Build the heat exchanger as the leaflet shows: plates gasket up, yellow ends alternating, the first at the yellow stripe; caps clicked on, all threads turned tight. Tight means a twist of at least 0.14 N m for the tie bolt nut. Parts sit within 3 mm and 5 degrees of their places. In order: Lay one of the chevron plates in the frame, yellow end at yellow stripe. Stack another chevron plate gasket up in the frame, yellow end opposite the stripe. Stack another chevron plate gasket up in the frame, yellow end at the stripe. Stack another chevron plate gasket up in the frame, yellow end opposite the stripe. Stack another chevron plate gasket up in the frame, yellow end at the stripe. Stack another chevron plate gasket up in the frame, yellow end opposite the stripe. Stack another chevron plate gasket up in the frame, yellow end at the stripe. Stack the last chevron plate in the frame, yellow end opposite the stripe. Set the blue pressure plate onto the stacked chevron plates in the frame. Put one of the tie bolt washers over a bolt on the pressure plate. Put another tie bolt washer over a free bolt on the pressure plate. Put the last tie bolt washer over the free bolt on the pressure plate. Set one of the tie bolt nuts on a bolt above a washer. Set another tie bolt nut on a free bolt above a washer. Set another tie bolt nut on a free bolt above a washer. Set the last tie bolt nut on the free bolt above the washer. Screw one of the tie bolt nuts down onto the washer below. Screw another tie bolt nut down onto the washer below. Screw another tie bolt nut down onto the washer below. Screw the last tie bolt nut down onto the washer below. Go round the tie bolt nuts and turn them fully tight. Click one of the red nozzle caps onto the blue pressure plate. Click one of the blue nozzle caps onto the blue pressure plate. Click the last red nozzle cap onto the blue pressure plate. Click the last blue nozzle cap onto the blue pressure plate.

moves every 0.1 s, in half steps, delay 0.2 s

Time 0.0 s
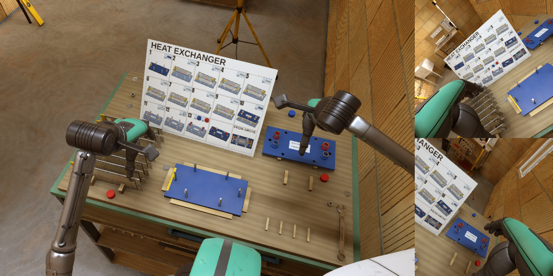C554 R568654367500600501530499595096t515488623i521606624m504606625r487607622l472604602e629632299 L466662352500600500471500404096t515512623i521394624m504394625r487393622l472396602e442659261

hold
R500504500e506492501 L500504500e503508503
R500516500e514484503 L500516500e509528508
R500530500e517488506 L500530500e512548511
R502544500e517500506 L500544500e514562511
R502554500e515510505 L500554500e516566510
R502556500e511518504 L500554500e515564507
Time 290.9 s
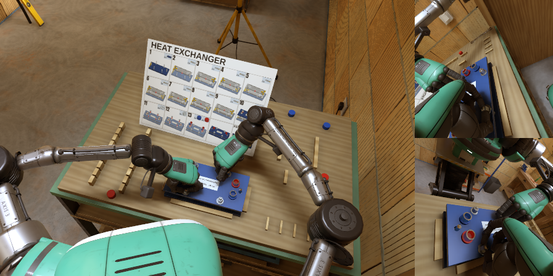C554 R524711369499600501419500442000t510537606i523560608m506544570r491541562l478540556e576667312 L493713352500600501400500500002t520464607i518441609m507455563r490457556l478458551e386660338

Rt496500500i503500500
Rt496502500i504498500
Rt496502500i503497500
Rt500504499i500495499
Rt505508498i496492497
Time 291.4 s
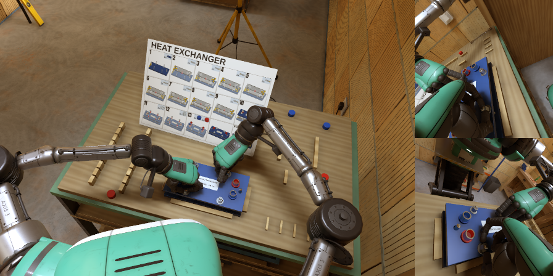C554 R524711369500600501418500442002t507536605i529561608m506544570r490541562l478540556e576667312 L493713352500600501400500500002t520464607i518441609m507455563r490457556l478458551e386660338

Rt508511496i493489495
Rt509508498
hold
Rt509507497
hold
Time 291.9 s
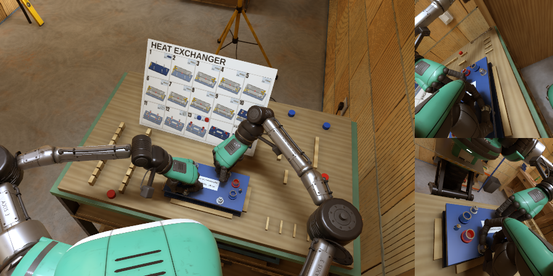C554 R524711369500600501418500442000t508540606i526557608m506544570r490541562l478540556e576667312 L493713352500600501400500500002t520464607i518441609m507455563r490457556l478458551e386660338

Rt509507496
Ri495492495
Rt510507496
Rt510507495
Rt511508495i497492494
Rt510510495i498491494
Rt507505497i499495496
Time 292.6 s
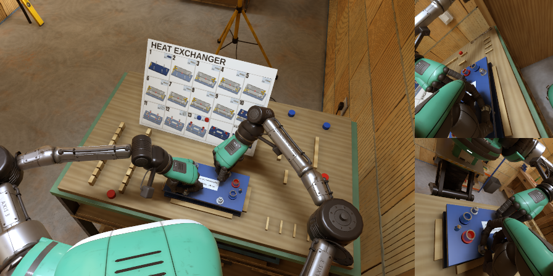C554 R524711369500600501419500442000t507539606i524558609m506544570r490541562l478540556e576667312 L493713352500600501400500500002t520464607i518441609m507455563r490457556l478458551e386660338

Rt503498499i501501498
Rt502496500i502504499
Rt503495500i501504500
Rt504496500i498504500
Rt506498500i494503500
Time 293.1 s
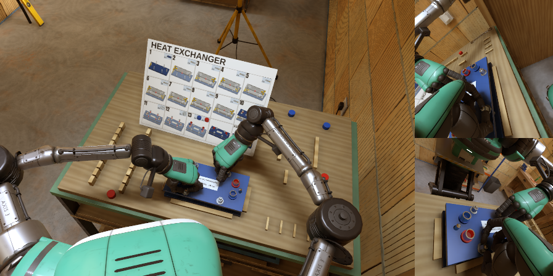C554 R524711369500600501419500442002t510535605i525562608m506544570r490541562l478540556e576667312 L493713352500600501400500500002t520464607i518441609m507455563r490457556l478458551e386660338

Rt507499500i494502500
Rt499500500i501500500
Rt501497501i498499500m500500503r500500502l500500501
Rt502497501m500500505l500500502
Rt503499501r500499504l501499503
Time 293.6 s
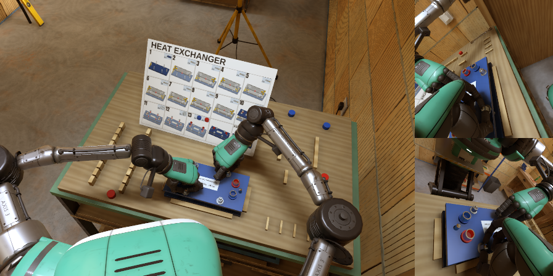C554 R524711369500600501418500442006t514533605i521564608m506544570r491541562l478540557e576667312 L493713352500600501400500500002t520464607i518441609m507455563r490457556l478458551e386660338

Rt502504500i499495500
hold
Rt500504500i500495500
Ri500501500
Rt500498500i500498499
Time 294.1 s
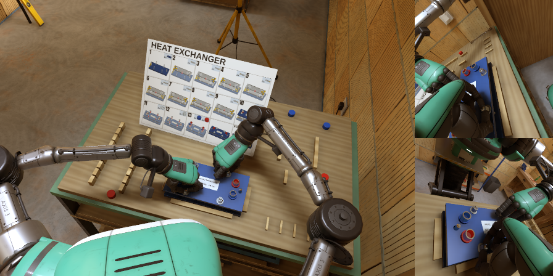C554 R524711369500600501418500442003t518535606i518561608m507544574r491540566l479539560e576667312 L493713352500600501400500500002t520464607i518441609m507455563r490457556l478458551e386660338

Rt501506496i502491495m500500498r499501498l500500498
Rt502514491i503483490m500500497r500500497l500500497
Rt502517489i504481488m500500497r500500497l501500497
Rm500500497r500500497l501501497
Rt502518489i502480487m500500497r500500497
Rm500500497r500500497l500500498
Rm500500497r500500497l500500498
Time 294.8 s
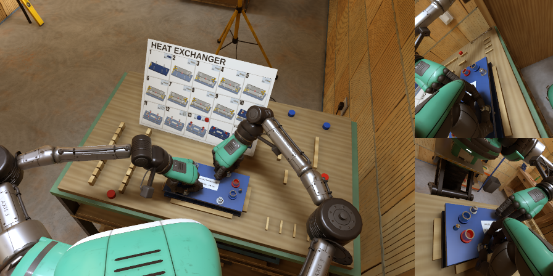C554 R524711369500600501418500442001t518536605i519560608m507544570r490540562l479540556e576667312 L493713352500600501400500500002t520464607i518441609m507455563r490457556l478458551e386660338

hold
Rm500500497r500501497l500501498
hold
R500500500m500500497l500501498
Rr499501499
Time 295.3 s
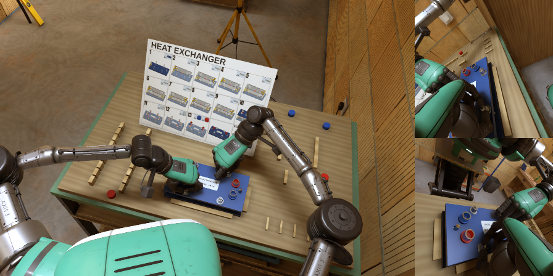C554 R524711369500600501418500442001t518536606i519559608m507544566r491541558l479540553e576667312 L493713352500600501400500500002t520464607i518441609m507455563r490457556l478458551e386660338

hold
Rm500501498r499501499l500501499
hold
hold
Rr500502499
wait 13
R500500500500504500500
R500500500500508500500
R500500500500508500500
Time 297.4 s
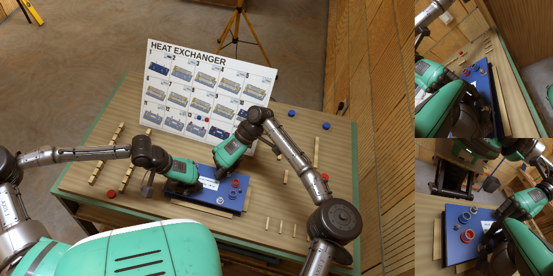C554 R524711369500600501418500442001t518536606i519559608m507545562r490543556l478542551e577667312 L493713352500600501400500500002t520464607i518441609m507455563r490457556l478458551e386660338

R500500500500508500500
R500500500500508500500
R500500500500508500500
R500500500500508500500
R500500500500508500500
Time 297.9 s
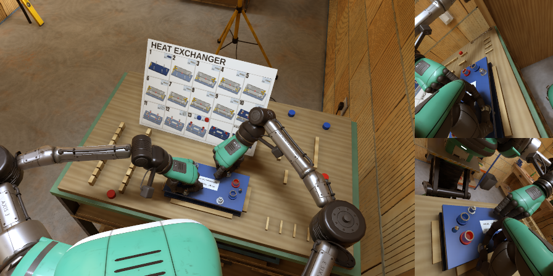C554 R524711369500600501414500449001t517536606i519559608m507545562r490543556l478542551e578667310 L493713352500600501400500500002t520464607i518441609m507455563r490457556l478458551e386660338

R500500500500508500500
R500500500500508500500
R500500502500508500500
R500500502500508500500
R500500502500510500500
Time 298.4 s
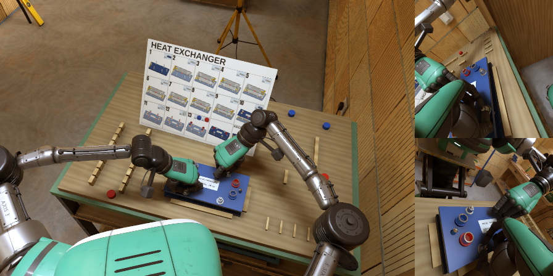C554 R524711369499600501411500454001t516536606i519559608m507545562r490543556l478542551e580668309 L493713352500600501400500500002t520464607i518441609m507455563r490457556l478458551e386660338

R500500502500510500500
R500500502500508500500
hold
R500500502502504500500
R500500502502504498500
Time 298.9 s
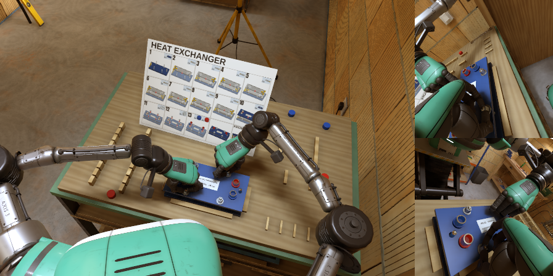C554 R524711369499600500408499461001t516536606i519559608m507545562r490543556l478542551e581668308 L493713352500600501400500500002t520464607i518441609m507455563r490457556l478458551e386660338

R502500502500504498500
R500500502500504500500
R500500502500504500500
R500500502500504500500
R500500502500504500500
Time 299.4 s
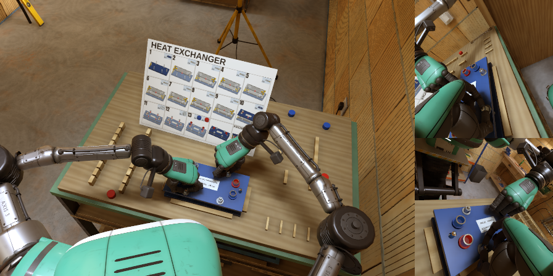C554 R524711369499600501407500463001t516536606i519559608m507545562r490543556l478542551e582668308 L493713352500600501400500500002t520464607i518441609m507455563r490457556l478458551e386660338

R500500502500504500500 Lt504480487i505520486
hold
R500500502500504500500
R500500500500500500500 L500500500t503482489i504518488
Rt506518488i503481487
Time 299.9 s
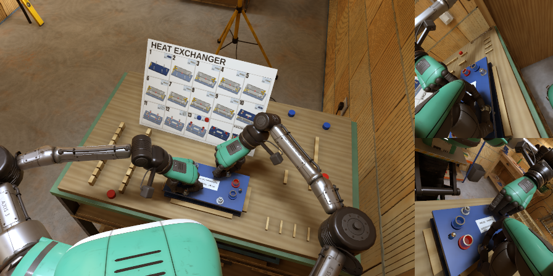C554 R524711369499600500406499465001t516536606i519559608m507545562r490543556l478542551e583668307 L493713352500600501400500500002t520464607i518441609m507455563r490457556l478458551e386660338

hold
hold
hold
Rt506517490i503483489 Lt503483490i504517489
Rt503508496i501492496 Lt503488493i503513492m500500498r500499498l500500499
Rt500499500i501500500 Lt502491495i502510494m500500499r500499499
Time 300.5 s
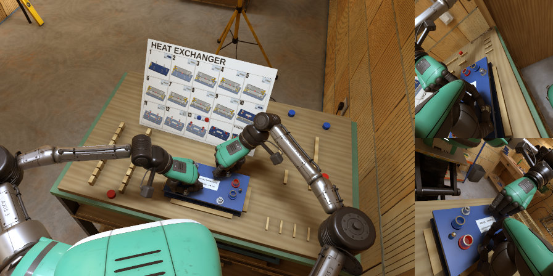C554 R524711369499600500407499464001t516536606i519559608m507545562r490543556l478542551e582668307 L493713352500600501400500500002t520464607i518441609m507455563r490457556l478458551e386660338

Ri500501500 Li502511494
Rt500498500i500502500 Lt501488493i501514491
Rt500497501i500503500 Lt501487493m500500501l500500501
Rt500496501i500504500 Lt501486492i502515490
Rt500491501i498509500m500499505r500498504l500498504 Lt501484491i502517489
Rt501492500m500498507r500499503l500499503 Lt501482489i503519487
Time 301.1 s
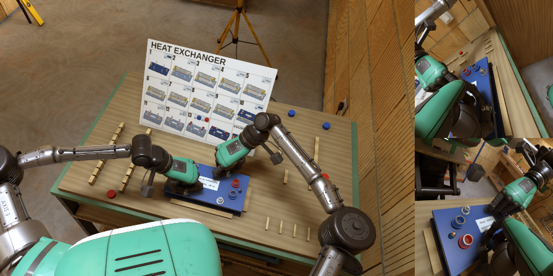C554 R524711369499600500406499465006t516533606i519562608m507545562r490543556l478542551e583668307 L493713352500600501400500500002t522465607i519441609m507455562r490456555l478458550e386660338

Rm500499508r500498507l501498506 Lt501480487i503521485
Rm500500506r500499504
Rm500500505r500500504l500500503 Li505520486
Rr500500502l500500502
Rr500500502l500500502
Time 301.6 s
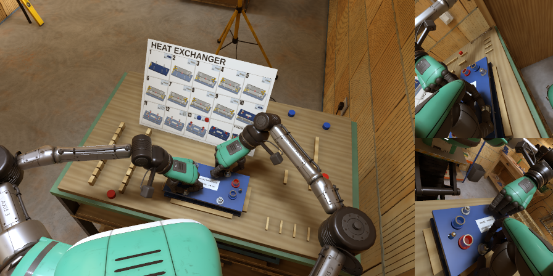C554 R524711369499600500406500465018t517524606i517570608m507544572r490541562l479539557e583668307 L493713352500600501400500500002t521465607i518441609m507455563r490456555l477458551e386660338

Rl501499502
Rr500500502
Rr500499501
Rr500499501
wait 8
R500498500500496500500
R500498500500490500500
R498498500500488500500
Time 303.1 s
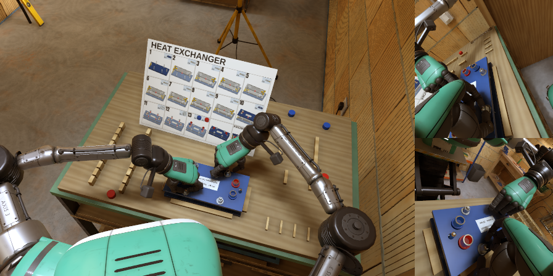C554 R524711369499600500407499464018t517524606i517570608m507543574r490540566l479539559e582668307 L493713352500600501400500500002t521464607i518441609m507455563r490456555l477458551e386660338

R498500500500488500500
R500500500500488500500
R500500498500488500500
R500500500500488500500
R500500500500488500500
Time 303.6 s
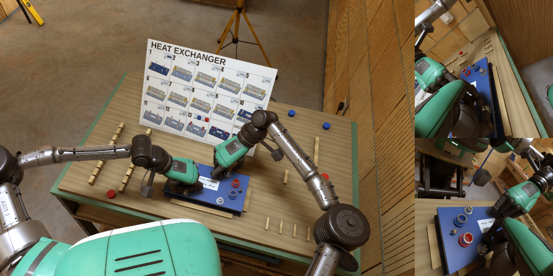C554 R524711369499600500411499455018t517524606i517570608m507543574r490540566l479539559e580668309 L493713352500600501400500500002t521464607i518441609m507455563r490456555l477458551e386660338

R498498500500488500500
R500498498500488500500
R500500500500488500500
R500500500500490500500
R498498500500494500500
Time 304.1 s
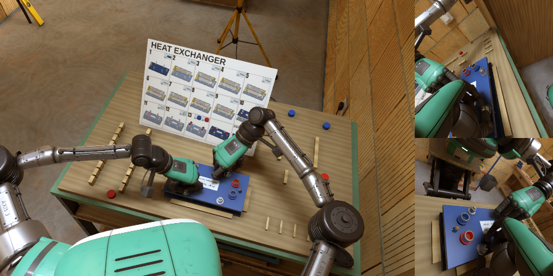C554 R524711369499600500416499445018t517524606i517570608m507543574r490540566l479539559e578668311 L493713352500600501400500500002t521464607i518441609m507455563r490456555l477458551e386660338

hold
hold
hold
R500492500 Lt501489494i502511494
R500484500 Lt500499500i500501500
R500478500 Lt500501500i500499500
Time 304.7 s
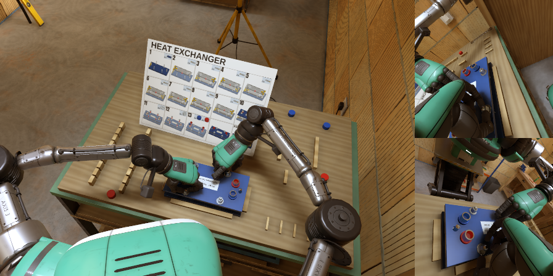C554 R524711369499600500418499442018t517524606i517570608m507543574r490540566l479539559e576668312 L493713352500600501400500500002t521464607i518441609m507455563r490456555l477458551e386660338

R500478498 L500498500t500502500i500498500
R500484498 L500490500t500503501i500498500
R503490497500504498500t500503500i500497500 L497480503500506500500t500503500i500497500
R507488485500522498500t500502500i500497499e534490477 L492466519500522500500t498505500i499495499m500501504r500502504l501502502
R513482470500542500500t501509497i501491496m500500498r500500498l500500498e564488450 L486458538500542500500t498503499m500502507r500501503l500501502
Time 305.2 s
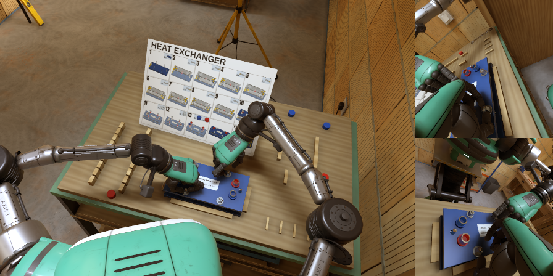C554 R524706369499600500418500443017t517524606i517570608m507543574r490540566l479539559e577667312 L493711352500600501400500502006t521468607i518438609m507455563r490456555l477458551e386660338

R518478453500566500500t501503500i501497500m500500501r500500501l500501500e589490421 L490462555500566500500t498502500i500498499m500502507r500502507l500501504
R519478441500586498500t501505498i501494498m500500499r500500499l500500499e598490396 L498474565500586500500t498501500m499501507r500501504l501501503
R505488438500598498500t500499502i499501502m500500501r500500501l500500501e587486390 L521494566500594500500l501502505
R487502438500602500500t500502499i501495499m500500499r500500499l501500500e567484396 L540514560502590498500m500499503r500500502l501501504
R469514444500598500500t500498501i500503501m500500501r500500501l500500501 L542522544502570498500r500500502l501501504
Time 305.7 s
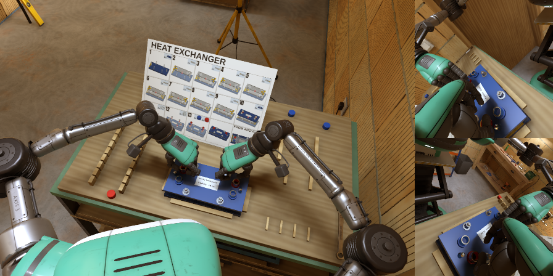C554 R527702358501600501400501493007t518531605i518562606m507543573r490540565l479539559e593664297 L492703365500600501414500552010t518471607i518434608m506457572r490459562l478460555e394661343

R459520452500586500500 L529522527502544500500m500500501r500500502
R464516468500562502500i499504501 L513520515502522500500r500500502
R476512480500536502500 L503520507i500501500
R490516492500516500500 L500520502r500501501
R497518497 L500518500r500501501
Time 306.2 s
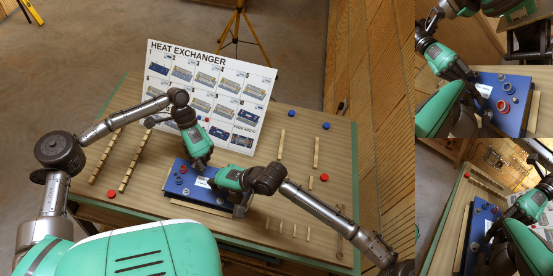C554 R520706347501600501421501561010t518529606i518565607m507543574r490540566l478539560e603660279 L500709373502600500446501584011t517471607i518434608m506457574r490459565l479461560e418664352

R500518500 L500512500
R500516500 L500506500
R500512500
R500508498
hold
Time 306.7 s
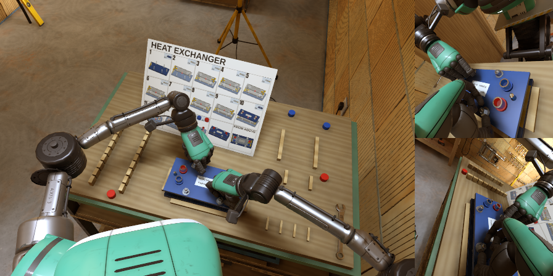C554 R519711346501600500424501565010t518529606i518565608m507543574r490540566l478539560e603662279 L500712373502600501446500584010t517471607i518435608m506457574r490460566l479461560e418666352

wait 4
L500500498
hold
hold
L500498500
hold
Rt500502500i500498500 Lt500498500i500503500
R498500502t500505500i501495500 L504500501500502502500t500495500i500505500
R498500502500500502500 L507500504i500505500
R498500502502502502500i501495500 L505500503500504502500i501505500
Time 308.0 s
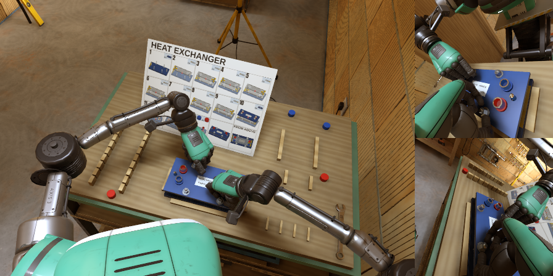C554 R519711346501600500424501564010t518529606i518565608m507543574r490540566l478539560e603662279 L500712373502600501446500584010t517471607i518436608m506457574r490460566l479461560e418666352

Ri500498500 L502500500500506502500t500498500i501506500
R500498498500504500500t500501500i500501500 Lt500501500i501506500
R500498498t500500499i500497499 L500500498502504500500t501496497i501506496m500500499r500500499l500499499
R500500500500504500500t501508495i502489494m500500498r500500497l501500498 L500500500502504500500t501488492i502512491m500500497r500500497l500500498
R500500500500506500500t502515491i504482489m500500497 L498500500500506500500t502481488i504517486l501500497
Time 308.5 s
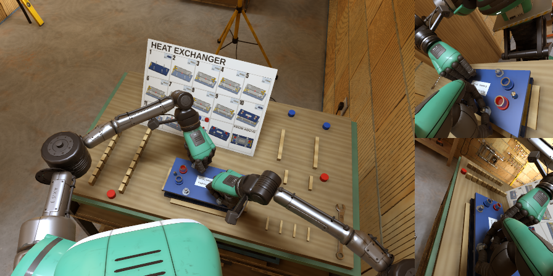C554 R519711346500600501425500566003t518534606i518561608m507543574r490540566l478539560e603662279 L501712373500600500449500586003t518468607i519442609m506457574r490460566l479461560e421666352

Rt502516490i504481488m500500497r500500497l501501497e500492498 L500498500500516500500m500500497r500500497l501500497
Rt502518490i504480488m500500497r500500497 L500498498500526500500t502480489i504520487m500500497r500500497
Rm500500497r500500497l501500498 L498498498500530500500m500500497r500500497l500500497
Ri504480487m500500497r500500497l500500498 L498498498500528500500m500500497r500500497
Rm500500497r500500497l500500498 L498500498500520500500t502480488i504520486m500500497r500500497l500500498
